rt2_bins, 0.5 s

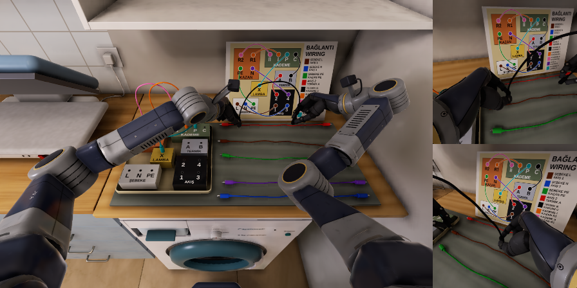R 615 -270 1024, -5 61 -79, 100 8 0, 2, tips 15 34 124, 17 57 124, 6 46 62, -10 43 56, -22 42 50. L 598 -69 1025, 5 -61 -79, -100 -9 0, 0, tips 17 -36 125, 16 -59 127, 7 -45 62, -10 -43 56, -22 -42 51. Base. Head 0 48. Camera 114 -1 1454, 67 0 -75, 0 -100 0

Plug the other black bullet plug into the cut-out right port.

0 128 128 128 128 128 128 255 128 128 128 128 128 128 128 128 128 128 128 128 128 128 128 128 128 128 128 128 128 254 128 128 128 128 128 128 128 128 128 128 128 128 128 128 128 128 128 128 128 128
